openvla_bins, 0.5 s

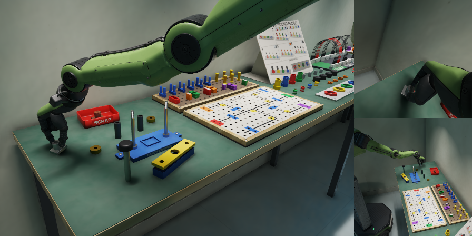R -323 62 749, -2 91 42, -90 -20 39, 8, tips 15 30 124, 16 61 126, 6 45 63, -10 43 56. Base. Camera 1174, 2 -91 -42

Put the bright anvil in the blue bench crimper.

165 96 156 127 157 147 0 128 131 127 128 125 127 128 128 128 128 128 128 128 128 128
